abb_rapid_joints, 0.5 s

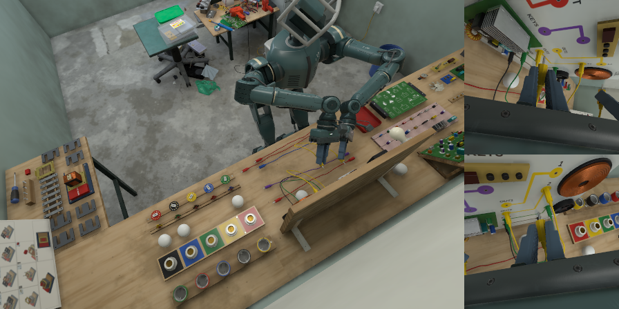R joints 135 35 -120 99 -103 85 -125, 566 -254 312, 60 -44 -67, -12 -88 46, 12. L joints 105 13 -102 93 -134 38 -45, 569 -129 230, 67 -60 -44, 2 -58 82, 12. Torso joints 315. Base. Camera 803 -690 1145, -45 17 -88, 47 88 -8
T_ROB_R: MoveAbsJ [134.8,34.5,-120.3,98.5,-103.1,84.9,-125.3], vmax, fine, tool0;
T_ROB_R: g_MoveTo 12.4;
T_ROB_L: MoveAbsJ [104.9,13.3,-102.1,93.4,-134.2,37.7,-45.0], vmax, fine, tool0;
T_ROB_L: g_MoveTo 12.5;
Set_torso [315.3];
Set_base [0.0,0.0,0.0];

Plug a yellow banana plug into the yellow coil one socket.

T_ROB_R: MoveAbsJ [136.9,35.6,-120.4,96.0,-102.9,80.9,-135.8], vmax, fine, tool0;
T_ROB_R: g_MoveTo 0.0;
T_ROB_L: MoveAbsJ [102.3,10.1,-100.0,87.5,-135.5,31.9,-45.0], vmax, fine, tool0;
T_ROB_L: g_MoveTo 0.0;
Set_base [-0.1,-0.2,0.0];
